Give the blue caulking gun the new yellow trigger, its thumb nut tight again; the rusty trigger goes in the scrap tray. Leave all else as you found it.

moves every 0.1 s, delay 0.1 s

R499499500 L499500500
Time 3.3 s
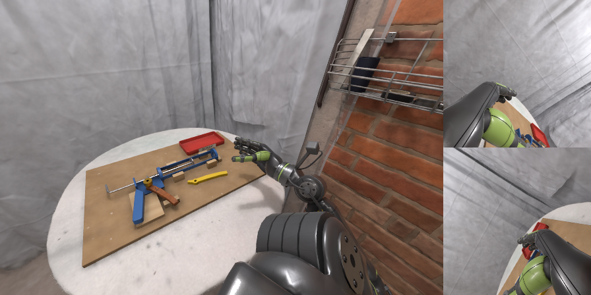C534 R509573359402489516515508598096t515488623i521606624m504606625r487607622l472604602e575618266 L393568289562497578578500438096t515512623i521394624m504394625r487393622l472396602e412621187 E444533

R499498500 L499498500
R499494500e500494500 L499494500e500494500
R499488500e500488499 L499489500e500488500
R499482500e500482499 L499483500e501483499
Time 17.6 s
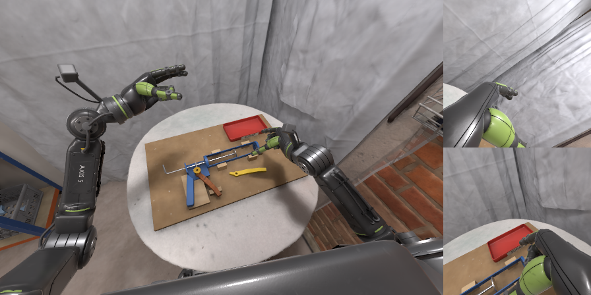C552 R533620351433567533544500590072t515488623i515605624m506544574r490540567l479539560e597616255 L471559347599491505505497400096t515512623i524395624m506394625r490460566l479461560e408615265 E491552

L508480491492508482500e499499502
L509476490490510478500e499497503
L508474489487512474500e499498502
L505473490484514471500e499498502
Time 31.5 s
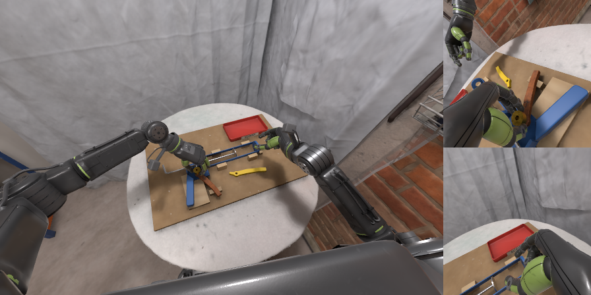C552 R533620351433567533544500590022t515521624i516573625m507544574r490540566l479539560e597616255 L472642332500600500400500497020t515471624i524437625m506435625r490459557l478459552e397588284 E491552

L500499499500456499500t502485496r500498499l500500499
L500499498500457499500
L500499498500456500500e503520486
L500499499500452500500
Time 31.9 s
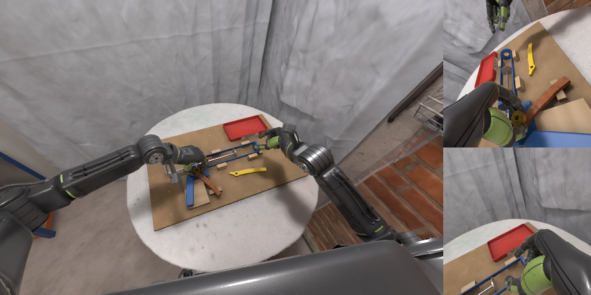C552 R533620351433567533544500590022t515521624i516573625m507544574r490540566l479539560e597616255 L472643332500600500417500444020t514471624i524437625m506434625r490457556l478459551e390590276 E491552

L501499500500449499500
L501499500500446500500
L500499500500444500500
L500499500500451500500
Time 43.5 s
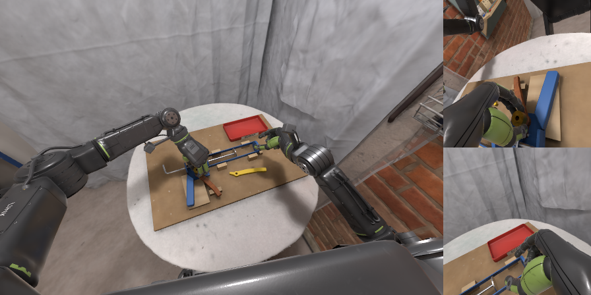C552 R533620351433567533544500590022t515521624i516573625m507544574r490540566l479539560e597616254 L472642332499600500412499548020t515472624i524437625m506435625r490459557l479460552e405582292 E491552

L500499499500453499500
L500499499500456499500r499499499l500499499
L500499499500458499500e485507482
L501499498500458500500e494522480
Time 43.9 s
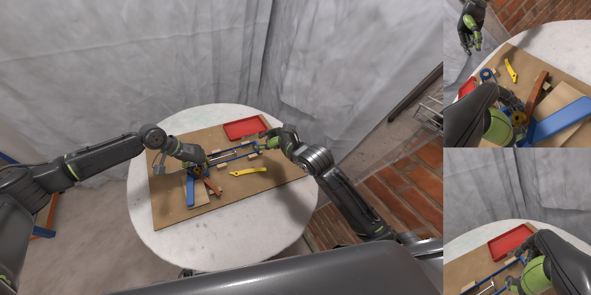C552 R533620351433567533544500590022t515521624i516573625m507544574r490540566l479539560e597616255 L472642332499600499401499486020t515471624i524438625m506435625r490458557l479459552e392582282 E491552

L501499498500456500500e502532480
L500499499500452500500
L500499500500448500500
L500499501500446500500
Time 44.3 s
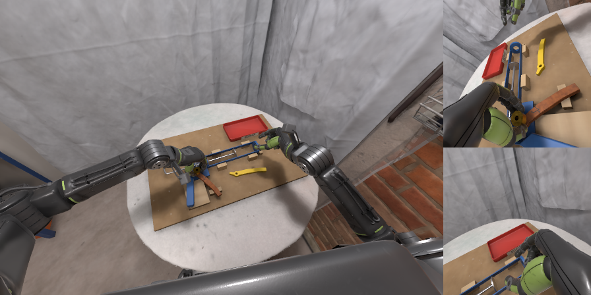C552 R533620351433567533544500590022t515521624i516573625m507544574r490540566l479539560e597616255 L473642331500600499436499423019t515471624i524438625m506435625r490458556l478458551e392593275 E491552

L500499501500444500500
L500499500500448500500e542524509
L500499500500457501500
L500499500500469501500e529508510
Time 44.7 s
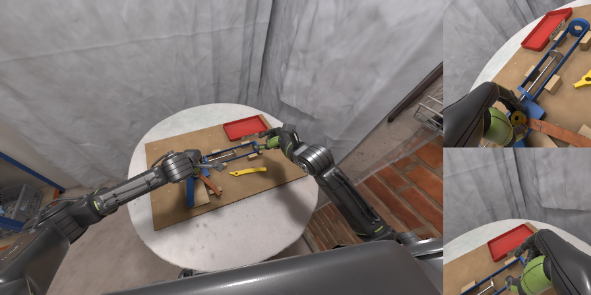C552 R533620351433567533544500590022t515521624i516573625m507544574r490540566l479539560e597616255 L473642332501600500500500400020t515471624i524438625m506435625r490458556l478458551e405606275 E491552

L499499499500485501500
hold
hold
L499499499499500500500
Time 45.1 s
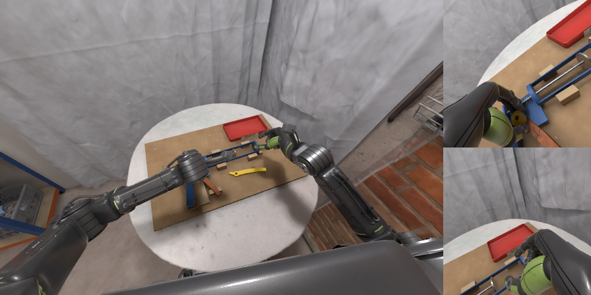C552 R533620351433567533544500590022t515521624i516573625m507544574r490540566l479539560e596616255 L473642332500600501536501407020t515471624i524438625m506435625r490458556l478458551e412608277 E491552

hold
hold
L499499498500503500500t502491498i499505499m500505498r500499500
L499499498500508500500t500498500i500501500m500501500r500499500
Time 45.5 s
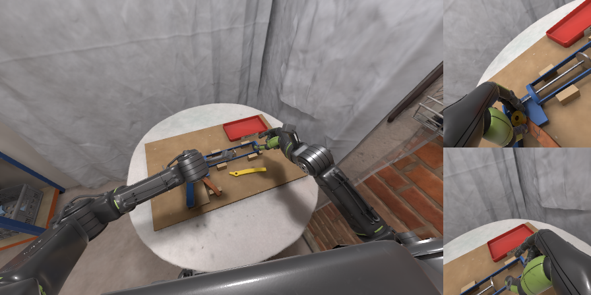C552 R533620351433567533544500590022t515521624i516573625m507544574r490540566l479539560e596616255 L473642332500600500536500407020t515471624i524438625m506435625r490458556l478458551e413608277 E491552

L499499498500519500500t500502500i500498500m500498500r500501500
L500499499500532500500t499504500i500497500m500496500r500501500
L500499498500543500500t499504500i500496500m500495500
L499499498500549500500e461473495
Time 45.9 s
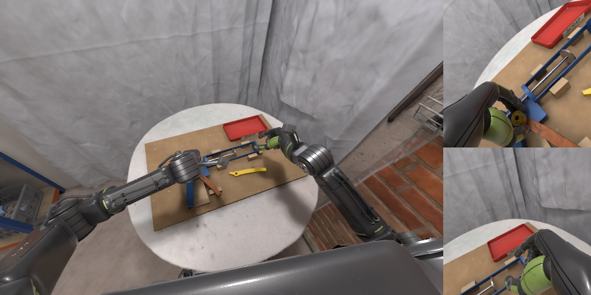C552 R533620351433567533544500590022t515521624i516573625m507544574r490540566l479539560e596616255 L473642332500600499509499400024t516474624i525436626m506433625r490458556l478458551e405605276 E491552

L499499498501552500500i500495500r500500503l500501503
L499499499501552500500i499496500r500501503
L499498499500548499500r500501507l501502506
L499498500500543499500l500501504
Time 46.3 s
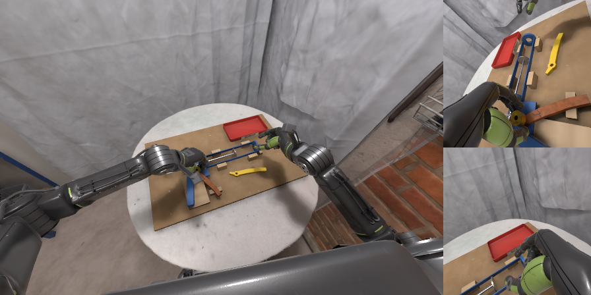C552 R533620351433567533544500590022t515521624i516573625m507544574r490540566l479539560e597616255 L473643331499600500439499421031t515476624i524431626m506429626r490459558l478459553e392593275 E491552

L499498500500540499500
L499499500500539500500r500500502l500500502
L499499500500542500500r500500502
L499499499500546500500r500500502l501500502
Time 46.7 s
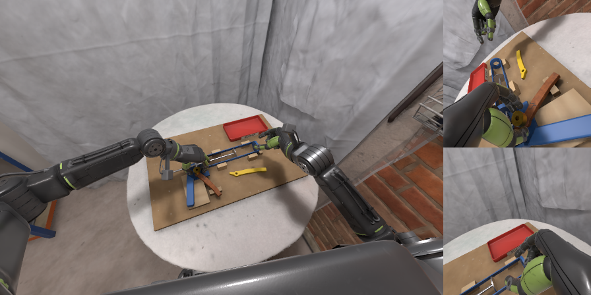C552 R533620351433567533544500590022t515521624i516573625m507544574r490540566l479539560e597616255 L472642332499600500405499470032t515476624i524430626m506429626r490460564l478460557e391584281 E491552

L500498499500549500500r500500502
L500498499500551500500
L500499499500552500500
L499499499500553500500
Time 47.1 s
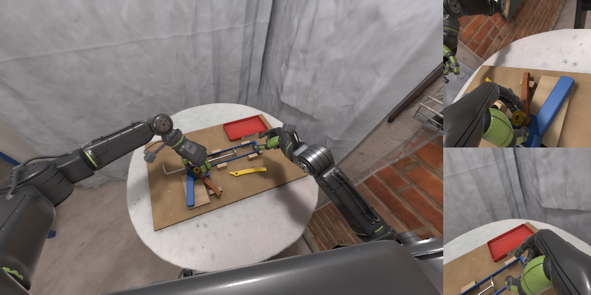C552 R533620351433567533544500590022t515521624i516573625m507544574r490540566l479539560e597616255 L472642332499600500408500540032t515476624i524430626m506429626r490460566l479461559e403584290 E491552

L499499499500552500500e546488524
L499499500501551501500
L499499500501544501500
L499499500500533501500
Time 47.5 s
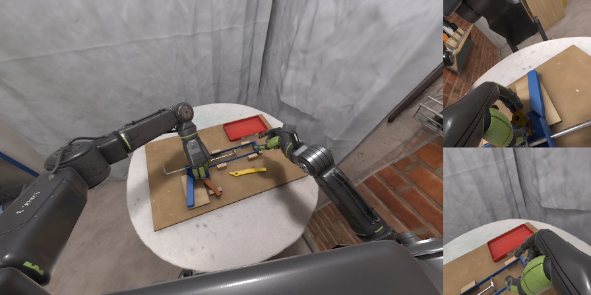C552 R533620351433567533544500590022t515521624i516573625m507544574r490540566l479539560e596616254 L472642332500600500462501593032t515476624i524430626m506429626r490460566l479461559e422580300 E491552

L498499500500519501500
hold
hold
hold
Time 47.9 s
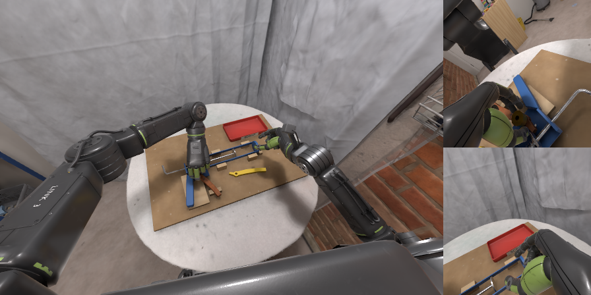C552 R533620351433567533544500590022t515521624i516573625m507544574r490540566l479539560e596616254 L472642332500600499493501600032t515476624i524430626m506429626r490460566l479461559e429578302 E491552

Lt500495500i500507499m500506499
hold
Li500506500m500505500
Lt500496500i500504500
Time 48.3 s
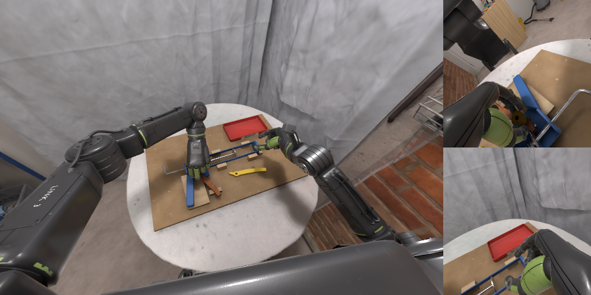C552 R533620351433567533544500590022t515521624i516573625m507544574r490540566l479539560e596616254 L472642332499600499493501600027t515474624i524433625m506432625r490460566l479461559e429578302 E491552

Lt501495499i500501500m500502500r500500499
Lt501489497i499504498m500505498r500500497l500500498
L500499499501499499500t502483495i499506498m500508497
L500499498501492499500t501484495r500500497l501500497
L499499498500483500500t501484496i499508498m500509497r500500497
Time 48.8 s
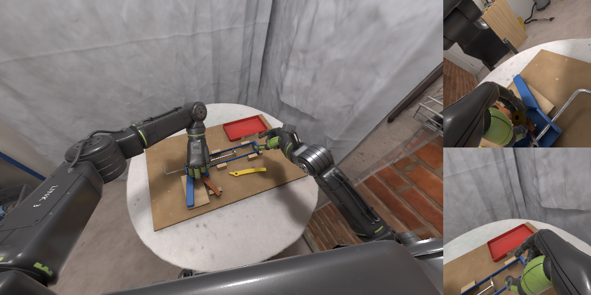C552 R533620351433567533544500590022t515521624i516573625m507544574r490540566l479539560e596616254 L472642332500600499493500600021t515471624i524436625m506434625r490460564l478460558e429578302 E491552

L499499498500467500500l501499498e475505493
L500499498500453500500r500500497l501499498
L499499498500446499500t502484495l500500498
L499499498500445499500r500499497l500500498e452509475
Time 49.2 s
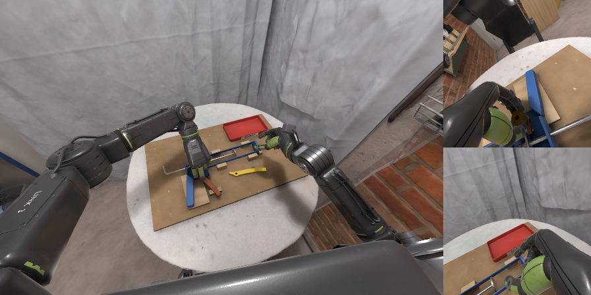C552 R533620351433567533544500590022t515521624i516573625m507544574r490540566l479539560e596616254 L472642332499600500449500586020t515471624i524437625m506435625r490460561l479460555e418580298 E491552

L500499498500444499500
L500499499500446499500r500499497l500499498
L500499499500449499500
L500499499500453499500
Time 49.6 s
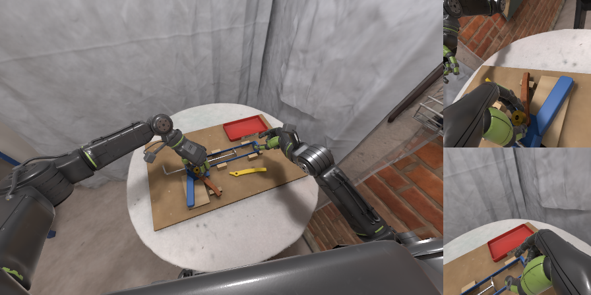C552 R533620351433567533544500590022t515521624i516573625m507544574r490540566l479539560e597616254 L472642331499600500402499521020t515471624i524437625m506435625r490459558l479460553e399584287 E491552

L501499499500456499500r500499499l500499499
L501499499500458499500
L501499498500458500500e496514486
L501499499500456500500
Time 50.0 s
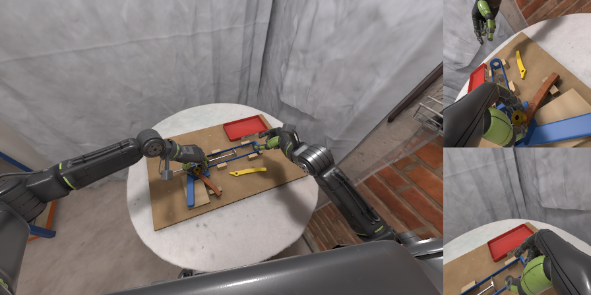C552 R533620351433567533544500590022t515521624i516573625m507544574r490540566l479539560e597616255 L473642332500600500410500457020t515471624i524437625m506435625r490458556l478458551e390585279 E491552

L501499499500451500500
L501499500500447500500
L500499501500445500500
L500499501500444500500
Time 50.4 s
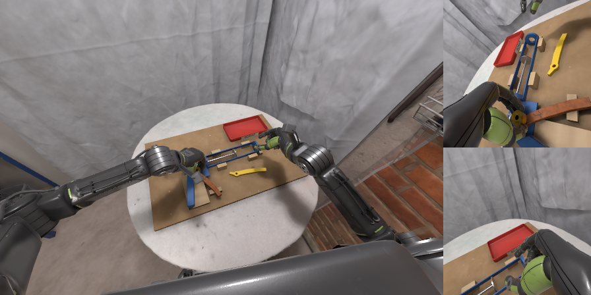C552 R533620351433567533544500590022t515521624i516573625m507544574r490540566l479539560e597616255 L473642331500600500450500414020t514471624i524437625m506435625r490458556l478458551e394596275 E491552

L500499501500450500500e541522510
L500499500500461500500
L499499500500476501500t504484495m499509496r499499499
L499499499499490501500
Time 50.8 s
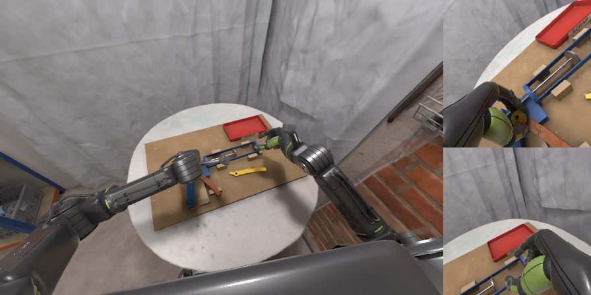C552 R533620351433567533544500590022t515521624i516573625m507544574r490540566l479539560e596616255 L473642332501600500528500404020t514471624i524437625m506435625r490458556l478458551e410606277 E491552

hold
hold
L500499499500503500500t501489497i499505498m500506498
L500499499500508500500t500498500i500501500m500501500
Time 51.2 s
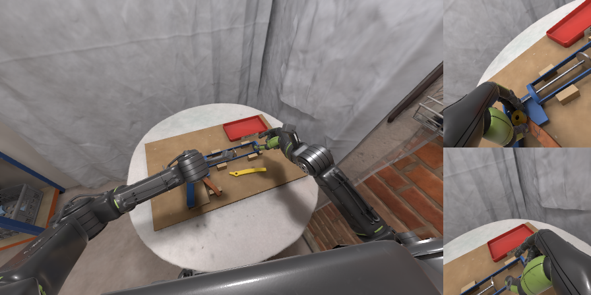C552 R533620351433567533544500590022t515521624i516573625m507544574r490540566l479539560e596616255 L473642332500600500536500407020t516471624i524437625m505435625r490457556l478458551e413607278 E491552

L499499499500520500500t500502500i500499500m500498500e480490499
L499499498500532501500t499504500i500497500m500496500
L499499498500543501500t499504500i500495500m500495500
L499499498500549500500e461473493
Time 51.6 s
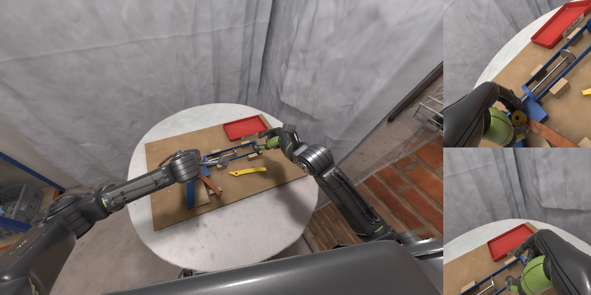C552 R533620351433567533544500590022t515521624i516573625m507544574r490540566l479539560e596616255 L473642332499600500509500400024t517473624i524435625m505433625r490457556l478458551e405603277 E491552

L498499498500551499500i500497500m500499500r500501502l500501501
L498499498500550499500r500501504l501502503
L499499499500546499500m501500500l501502506
L499499500500541500500r500501506l500501504
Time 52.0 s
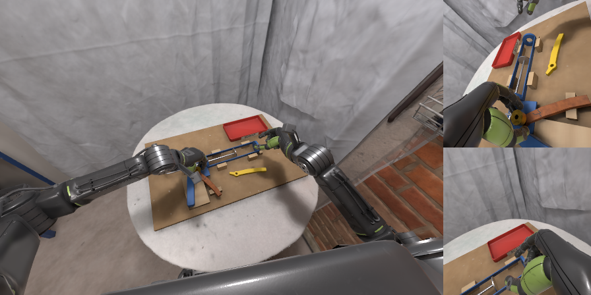C552 R533620351433567533544500590022t515521624i516573625m507544574r490540566l479539560e597616255 L473642331499600499439499421030t516476624i524431625m505430625r490458557l478459552e391591276 E491552

L499499500500540500500l500500502
L499499500500539500500r500500503l500500502
L499499500500540500500i500499500r500500502
L499499499500543500500r500500502
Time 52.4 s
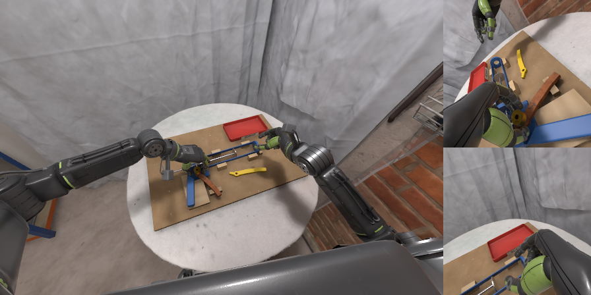C552 R533620351433567533544500590022t515521624i516573625m507544574r490540566l479539560e597616255 L472642332499600500405499469031t516476624i524431625m506430625r490459563l478460556e391583281 E491552

L499498499500548499500l501500502
L500498499500551500500r500500502
L500499499500553500500
L500499499500552500500r500501501l500501501
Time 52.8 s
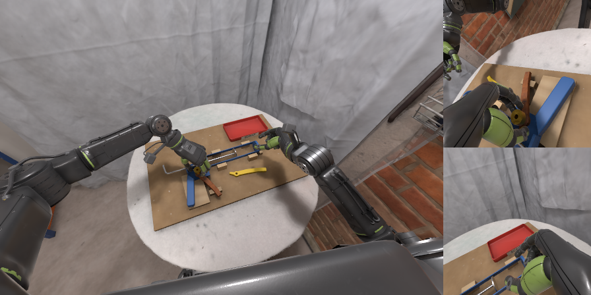C552 R533620351433567533544500590022t515521624i516573625m507544574r490540566l479539560e597616255 L472642332500600500404500527031t516476624i524430625m506430625r490459565l478460558e402583290 E491552

L499499499500552500500e546489525
L499499500501552501500
L499499500501545501500
L499499499500536501500
